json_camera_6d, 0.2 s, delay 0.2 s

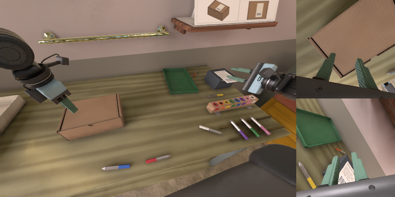R 391 -117 493, -42 -42 80, 24 -91 -35, 26. L -285 28 384, 5 63 77, 85 37 -36, 44. Base. Head -17 46. Camera 432, 0 -70 -72
{"right": {"position": [0.391, -0.117, 0.493], "rotation": [-0.877, -0.043, -0.479, 0.236, -0.906, -0.351], "gripper": 0.026}, "left": {"position": [-0.285, 0.028, 0.384], "rotation": [0.518, -0.676, 0.524, 0.854, 0.374, -0.362], "gripper": 0.044}, "base": [0.000, 0.000, 0.000], "head": [-0.298, 0.801]}

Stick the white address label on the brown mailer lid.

{"right": {"position": [0.423, -0.116, 0.493], "rotation": [-0.907, 0.055, -0.417, 0.107, -0.929, -0.355], "gripper": 0.026}, "left": {"position": [-0.290, 0.021, 0.386], "rotation": [0.389, -0.739, 0.551, 0.921, 0.289, -0.263], "gripper": 0.041}, "base": [0.000, 0.000, 0.000], "head": [-0.298, 0.801]}
